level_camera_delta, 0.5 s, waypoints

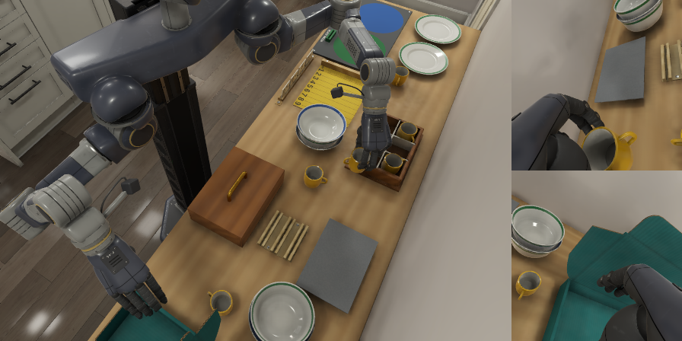R -226 749 217, 0 100 0, 70 0 -72, 96, tips 15 -12 123, 21 106 124, 4 106 125, -13 107 122, -28 104 102. L 297 852 592, -1 100 -1, -7 1 100, 49, tips 15 -13 124, 24 -77 125, 6 -77 125, -10 -43 56, -22 -41 51. Base. Camera 1877, 0 84 54, 100 0 0

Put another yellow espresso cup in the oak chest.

R500500500500500500500 L627517583500484499485t501486499i498507499m500507498r500500500l500500500 B500500500
